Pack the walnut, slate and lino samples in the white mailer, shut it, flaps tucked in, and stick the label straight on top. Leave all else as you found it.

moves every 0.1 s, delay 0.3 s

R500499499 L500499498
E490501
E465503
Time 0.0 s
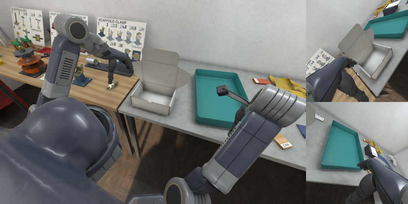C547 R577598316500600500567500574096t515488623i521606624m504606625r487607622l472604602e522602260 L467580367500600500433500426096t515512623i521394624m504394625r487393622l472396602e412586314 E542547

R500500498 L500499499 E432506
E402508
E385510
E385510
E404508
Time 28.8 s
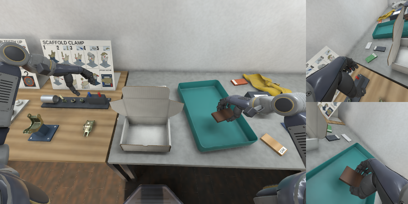C550 R583621333491600500467497594044t515518624i521577625m504578625r487577622l472574609e615599239 L425598354517598493441505419064t515492625i521414625m504414625r488413622l473411609e386590274 E500550

R456500478494505494500 L532522515
R449500476494505494500 L538526518
R447501477495505495500e499497535 L540529520e516509517
R446501479497504497500e495499542 L541529520500499500500e517507517
R445501480498502498500e487503549 L541528520e520507518
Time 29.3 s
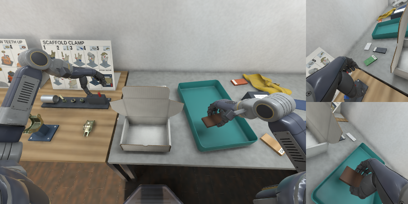C550 R567621325498600493473506596044t515518624i521577625m504578625r487577622l472574609e615599242 L437607360517598493441504419064t515492625i521414625m504414625r488413622l473411609e391593278 E500550

R444502482499501500500e479506554 L541529520e522507519
R444503485500502501500t502525494e471508555 L541529520e523506519
R444503490503504502500e462509553 L539527519e524504519
R444503496507506503500e454510548 L535524517e524502517
R444504502511508504500e449510541 L525517512501499500500
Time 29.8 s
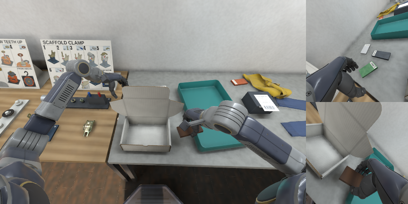C550 R537622315502599489479511597044t515518624i521577625m504578625r487577622l472574609e610599266 L461623372517598493442504419064t515492625i521414625m504414625r488413622l473411609e401597288 E500550

R444505506513510505500e447509534 L515510506
R448508509513510506500e450508524 L507504502
R455512509511509505500e457508515
R469518507505507504500e472509504 L500499499
R483524505499504503500e488509496
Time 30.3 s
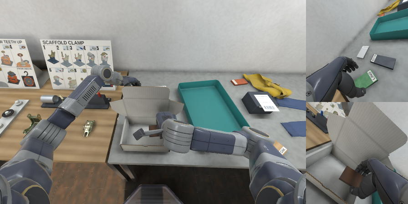C550 R509625316497600504492496600044t515518624i521577625m504578625r487577622l472574609e585605291 L475633379517598493442504419064t515492625i521414625m504414625r488413622l473411609e412598296 E500550

R494530503495502502500e500509491
R499531501492500501500e506508489
R501526500493500501500e506506490
R501519500e504504493
R500513499499500500500
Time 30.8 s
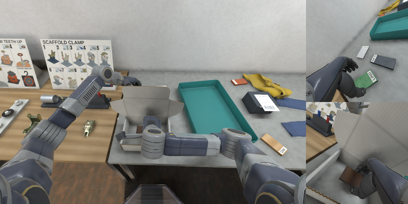C550 R493638320492599509504492600044t515518624i521577625m504578625r487577622l472574609e572610293 L475634379517598494442505419064t515492625i521414625m504414625r488413622l473411609e412598296 E500550

R500507499t502519496i499487498m500497500r500498500
R501503499t500506499i500496500m500499500r500499500
Rt500499500i500501500m500501500r500501500l500501500
Rt500498500i500502500m500502500r500502500l500503500
R500499499t500497500i500503500m500503500r500504500l500504500
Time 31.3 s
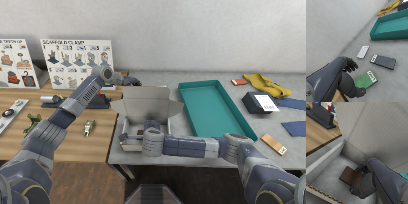C550 R493647320491600503504497600045t516518624i521577626m504578625r487577622l472574609e574612290 L475634379517598494442505419064t515492625i521414625m504414625r488413622l473411609e412598296 E500550

Rt500496500i500504500m500504500r500505500l500505500
Rt500494500i500504500m500504500l500510500
Rt499496500i500502500m500502500r500503500
Rr500501500l501505500
hold
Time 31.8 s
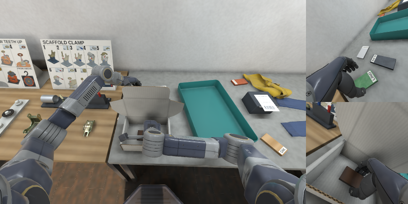C550 R493647320491600504504497600054t516513624i521582626m504582625r487582622l472579609e574612290 L475634379517598494442505419064t515492625i521414625m504414625r488413622l473411609e412598296 E500550

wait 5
L501499499
hold
hold
hold
R501494499501500500500 L500505500
R501486499503500500500 L501512500
R500475499506500500500 L501519500500501500500
R500465498508499500500e494490513 L501524501
